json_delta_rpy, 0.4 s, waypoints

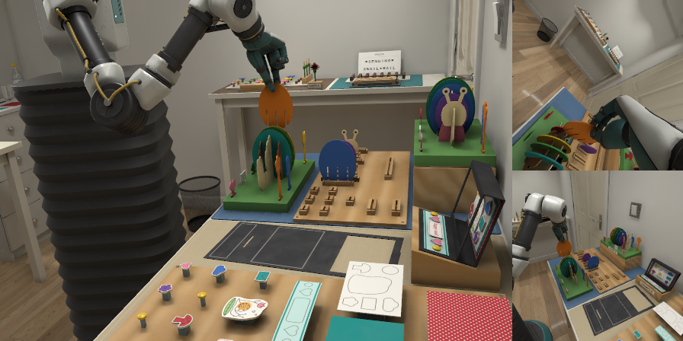R 455 -214 221, 26 0 -97, 27 96 7, 0, tips 15 42 124, 24 55 125, 6 54 125, -10 43 56, -22 42 51. Base. Camera 445 -1313 383, -4 95 -31, 100 1 -9

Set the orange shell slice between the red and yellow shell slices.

{"arm": {"position": {"x": -1.1, "y": -1.3, "z": -24.0}, "rotation": {"roll": -1.5, "pitch": 0.3, "yaw": 0.5}, "thumb": {"thumb_x": 1.9, "thumb_y": 18.3, "thumb_z": -7.7}, "index": {"index_x": -1.9, "index_y": -9.2, "index_z": -3.6}, "middle": {"middle_x": -0.7, "middle_y": -8.7, "middle_z": -4.1}, "ring": {"ring_x": -0.1, "ring_y": 0.3, "ring_z": -0.3}, "little": {"little_x": 0.7, "little_y": -0.9, "little_z": 0.8}}}
